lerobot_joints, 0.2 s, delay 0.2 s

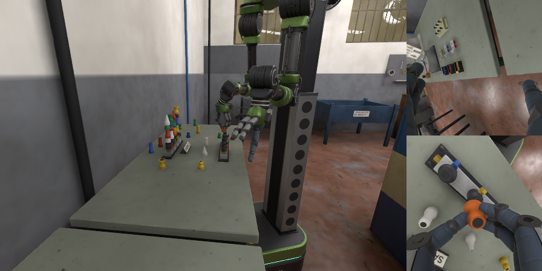R joints -44 -21 117 -33 -102 -83, 279 -88 147, -7 11 -99, -52 84 13, 11, tips 0 -14 144, 12 15 146, -12 14 146. L joints 43 -6 116 0 -105 0, 405 523 242, 52 49 -70, -51 -47 -72, 126, tips 0 75 145, 12 -74 147, -12 -74 147. Torso joints 800. Base. Camera 658 1074 462, -20 -93 -29, -98 21 0
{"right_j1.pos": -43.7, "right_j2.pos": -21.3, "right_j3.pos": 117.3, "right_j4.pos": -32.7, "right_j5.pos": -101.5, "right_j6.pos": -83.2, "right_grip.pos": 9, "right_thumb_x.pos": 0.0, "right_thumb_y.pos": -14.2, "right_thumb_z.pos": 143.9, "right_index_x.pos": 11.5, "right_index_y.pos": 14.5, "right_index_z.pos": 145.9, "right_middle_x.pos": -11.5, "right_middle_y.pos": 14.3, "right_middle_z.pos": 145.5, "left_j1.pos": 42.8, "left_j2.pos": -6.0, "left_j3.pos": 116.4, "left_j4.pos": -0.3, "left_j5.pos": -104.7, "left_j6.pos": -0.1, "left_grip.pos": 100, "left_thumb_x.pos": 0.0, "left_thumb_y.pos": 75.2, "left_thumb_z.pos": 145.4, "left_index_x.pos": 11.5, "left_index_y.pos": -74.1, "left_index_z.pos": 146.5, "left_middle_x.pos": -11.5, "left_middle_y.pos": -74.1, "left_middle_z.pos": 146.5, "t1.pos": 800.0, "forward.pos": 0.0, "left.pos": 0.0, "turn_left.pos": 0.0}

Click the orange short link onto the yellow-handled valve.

{"right_j1.pos": -44.9, "right_j2.pos": -21.2, "right_j3.pos": 115.7, "right_j4.pos": -31.7, "right_j5.pos": -99.4, "right_j6.pos": -82.9, "right_grip.pos": 0, "right_thumb_x.pos": 0.0, "right_thumb_y.pos": 7.8, "right_thumb_z.pos": 133.0, "right_index_x.pos": 11.5, "right_index_y.pos": -4.4, "right_index_z.pos": 137.9, "right_middle_x.pos": -11.5, "right_middle_y.pos": -2.6, "right_middle_z.pos": 138.5, "left_j1.pos": 42.8, "left_j2.pos": -6.0, "left_j3.pos": 116.4, "left_j4.pos": -0.3, "left_j5.pos": -104.7, "left_j6.pos": -0.1, "left_grip.pos": 100, "left_thumb_x.pos": 0.0, "left_thumb_y.pos": 75.2, "left_thumb_z.pos": 145.4, "left_index_x.pos": 11.5, "left_index_y.pos": -74.1, "left_index_z.pos": 146.5, "left_middle_x.pos": -11.5, "left_middle_y.pos": -74.1, "left_middle_z.pos": 146.5, "t1.pos": 800.0, "forward.pos": 0.1, "left.pos": 0.1, "turn_left.pos": 0.0}
